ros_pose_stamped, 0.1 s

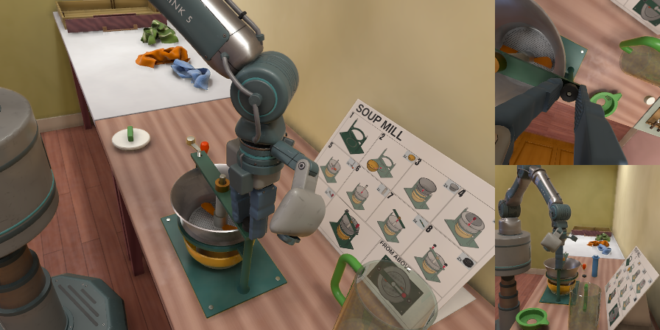R 232 -638 972, -1 -6 -100, -27 -96 6, 27. Camera -125 -855 1413, 66 45 -60, 61 -79 8
pose: {position: {x: 0.2316, y: -0.6379, z: 0.9720}, orientation: {x: 0.990, y: -0.135, z: -0.003, w: 0.032}}
gripper: {position: 0.0266}

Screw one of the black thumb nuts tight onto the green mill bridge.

pose: {position: {x: 0.2289, y: -0.6374, z: 0.9724}, orientation: {x: 0.973, y: -0.229, z: -0.007, w: 0.031}}
gripper: {position: 0.0000}
